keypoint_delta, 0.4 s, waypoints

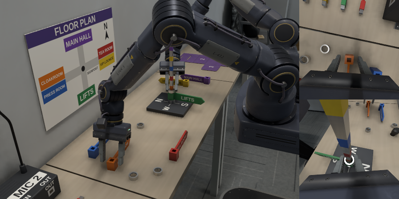R 75 544 1203, -8 71 -70, -99 0 11, 28. L -144 595 781, -7 97 -24, -95 1 32, 52. Base. Camera 1381, -2 44 90, 100 4 0

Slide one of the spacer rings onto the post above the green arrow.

R500503500474499504527499498 L500517500500500499500500499 B500500500
